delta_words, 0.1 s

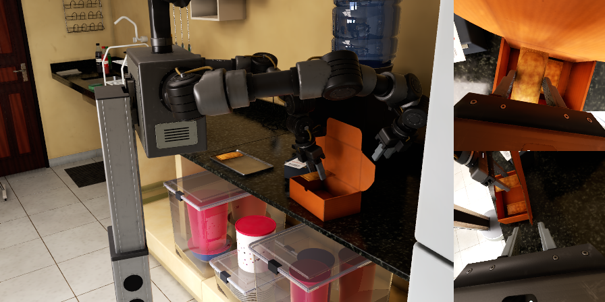R 466 510 1372, -24 81 54, 92 0 40, 36. L 303 641 1560, 34 93 15, 40 0 -92, 56. Camera 749, -1 33 94, 100 3 0

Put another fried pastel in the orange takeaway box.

R away 1 L right 4 down 35 away 3 tipaway 0 close 2
